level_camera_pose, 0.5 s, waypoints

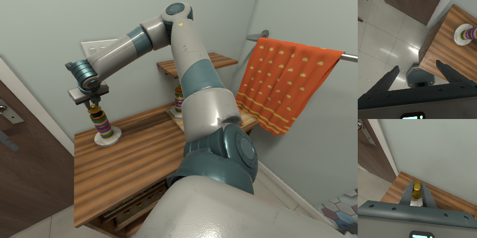R -422 368 520, -49 77 42, 65 0 76, 26. L -490 298 156, 0 100 0, 40 0 92, 128. Base. Head -66 41. Camera 603, 0 66 75, 100 0 0
R395592380451577542565500576026 L377574289500600500540500592128 B500500500 E500500

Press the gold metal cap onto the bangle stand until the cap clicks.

R395598380451576542566500575017
